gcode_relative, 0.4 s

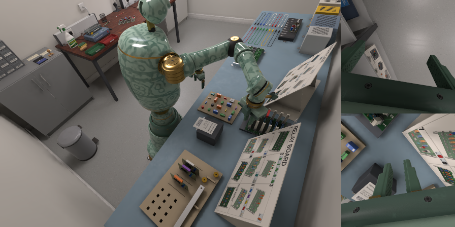R 285 -543 1001, 1 0 -100, 2 -100 0, 21. L 398 105 706, 0 0 -100, 0 100 0, 110. Base. Camera -166 -869 1697, 16 62 -77, 89 -42 -15

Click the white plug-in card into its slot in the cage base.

T1 G91 G1 X-91.7 Y-5.4 Z-1.2 A-0.2 B-0.1 C-18.2 S20.7
